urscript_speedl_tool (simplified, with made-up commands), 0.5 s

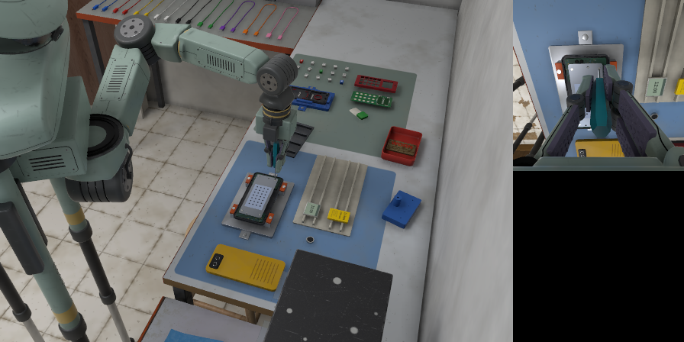R 39 824 909, 0 100 0, 93 0 -36, 12. Base. Camera 926, -1 69 73, 100 1 0

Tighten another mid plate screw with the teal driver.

speedl(in_tool([0.001, 0.001, 0.002, 0.01, 0.00, 0.00]), a=5)
rq_move(255)
set_base([0.000, 0.000, 0.000])
